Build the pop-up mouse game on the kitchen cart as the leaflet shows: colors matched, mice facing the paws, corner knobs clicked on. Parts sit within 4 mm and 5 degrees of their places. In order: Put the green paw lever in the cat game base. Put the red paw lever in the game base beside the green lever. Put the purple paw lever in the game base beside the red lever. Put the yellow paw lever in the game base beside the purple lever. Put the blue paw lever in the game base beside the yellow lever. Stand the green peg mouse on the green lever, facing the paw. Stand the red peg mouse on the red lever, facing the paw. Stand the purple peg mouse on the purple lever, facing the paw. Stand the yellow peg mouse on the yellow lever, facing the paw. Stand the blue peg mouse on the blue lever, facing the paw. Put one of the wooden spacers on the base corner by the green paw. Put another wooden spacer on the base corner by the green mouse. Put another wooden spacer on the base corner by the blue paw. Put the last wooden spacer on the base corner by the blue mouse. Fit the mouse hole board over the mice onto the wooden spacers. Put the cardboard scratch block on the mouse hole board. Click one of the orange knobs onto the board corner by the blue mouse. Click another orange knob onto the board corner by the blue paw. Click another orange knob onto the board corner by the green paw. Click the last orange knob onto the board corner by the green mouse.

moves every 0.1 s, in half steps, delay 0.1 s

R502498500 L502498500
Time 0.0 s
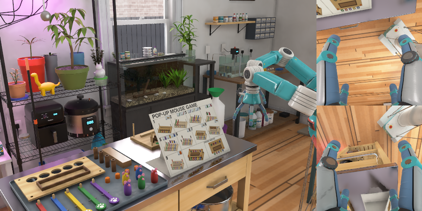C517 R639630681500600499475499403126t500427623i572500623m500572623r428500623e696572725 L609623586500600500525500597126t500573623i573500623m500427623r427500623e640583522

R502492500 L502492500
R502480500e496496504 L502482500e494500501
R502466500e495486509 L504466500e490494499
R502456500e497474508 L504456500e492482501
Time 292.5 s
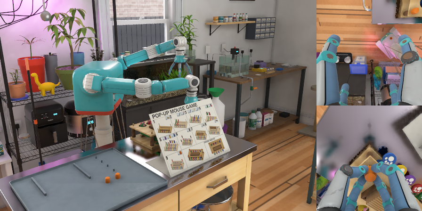C517 R548650677499600501425499433014t500489622i514500622m500516622r487500622e479602658 L536601760500600500491500400126t500573623i573500623m500427623r427500623e489570812

Rt501522485m502467476
Ri467500473m502467476
Rm502467476
Rm502467476
Rm502467476
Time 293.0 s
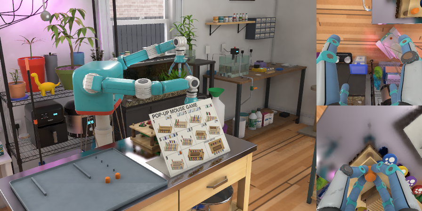C517 R548651677498600501425499433014t500489622i514500622m500516622r487500622e479602658 L536601760500600500491500400126t500573623i573500623m500427623r427500623e489570812

Rt501522485m502467476
Rt501522485m502467476
Rt501522485m502467476
Rt501522485m502467476
Rt501522485m502467476
Rt501522485m502467476
Rt501522485m502467476
R497500497t501522485m502467476
R496506499t501522485m502467476
R496510499t501522485m502467476
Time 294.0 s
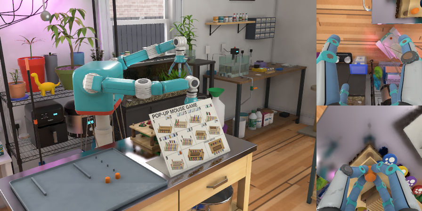C517 R548652677499600501425499433014t500489622i514500622m500516622r487500622e479602658 L536601760500600500491500400126t500573623i573500623m500427623r427500623e489570812

R497514497t501522485m502467476
R496514499t501522485m502467477
R496516499t501522485i467500474m502467476
Rt501522485m502468476
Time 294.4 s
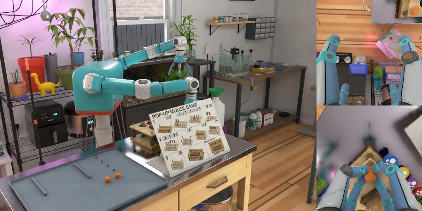C517 R548653677499600501425500433014t500489622i514500622m500516622r487500621e479603657 L536601760500600500491500400126t500573623i573500623m500427623r427500623e489570812

R496514499t501522485m502468477
Rt501522485m502468476
Rt501522485m502468477
Rt501522485m502468477
R497508497t501522485m502468477
R497502497500500500500t501522485m503468477
R497496497m503468476
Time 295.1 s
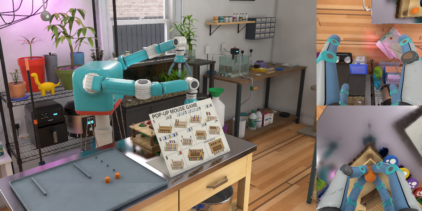C517 R548653677499600501425500433014t500489622i514500622m500516622r487500621e479603658 L536601760500600500491500400126t500573623i573500623m500427623r427500623e489570812

R497492497m503468476
R497490497t501522484m503468476
Rt501522484m503468476
Rt501522485m503468477
Rt501522485m503468477
